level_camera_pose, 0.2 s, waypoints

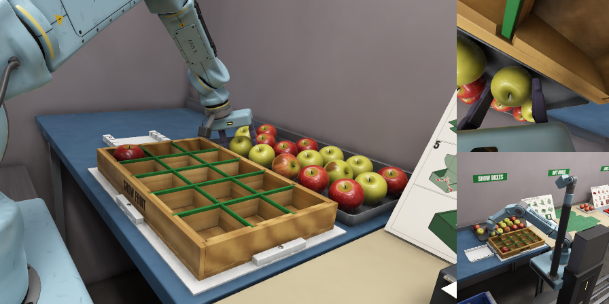R 20 260 877, 32 94 15, -93 28 22, 64. Base. Camera 299, 2 30 95, 100 -8 0
R505565469532594515407528522064 B500500500

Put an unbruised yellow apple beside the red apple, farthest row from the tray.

R505565469531594515407528522061
